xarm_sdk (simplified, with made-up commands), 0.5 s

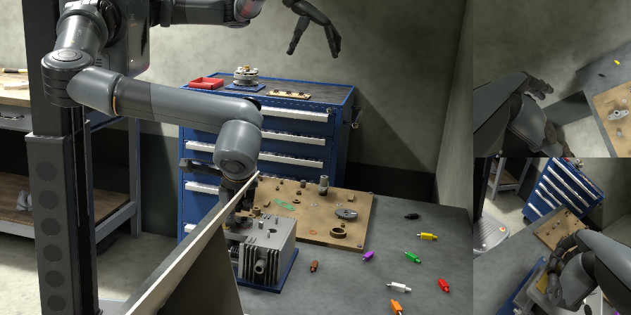R 446 -485 74, -2 5 -100, 5 100 5, 0, tips 17 35 107, 25 56 110, 6 44 72, -13 40 64. L 605 -12 363, 0 0 -100, -100 0 0, 96, tips 17 13 122, 29 -106 123, 6 -107 125, -18 -107 121. Base. Camera 523 -1417 522, -7 95 -32, 99 9 4
right.set_servo_cartesian([445.7, -484.6, 73.6, 177.3, -1.3, 177.0])
right.set_gripper_position(0)
right.move_thumb(16.7, 35.2, 107.3)
right.move_index(24.7, 56.0, 109.6)
right.move_middle(5.6, 43.6, 71.9)
right.move_ring(-13.1, 40.0, 64.1)
left.set_servo_cartesian([605.4, -12.1, 363.0, 180.0, 0.0, -90.0])
left.set_gripper_position(850)
left.move_thumb(16.9, 12.6, 122.0)
left.move_index(29.1, -106.0, 123.5)
left.move_middle(5.6, -106.9, 124.6)
left.move_ring(-18.0, -107.0, 121.0)
base.move(0.0, 0.0, 0.0)

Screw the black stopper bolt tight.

right.set_servo_cartesian([446.9, -485.3, 72.2, 177.4, -1.3, 159.5])
right.move_thumb(19.0, 46.6, 101.7)
right.move_index(23.7, 44.4, 101.5)
right.move_middle(5.6, 43.7, 66.0)
right.move_ring(-13.2, 40.1, 59.2)
left.set_servo_cartesian([605.8, -12.1, 362.7, 180.0, 0.0, -90.0])
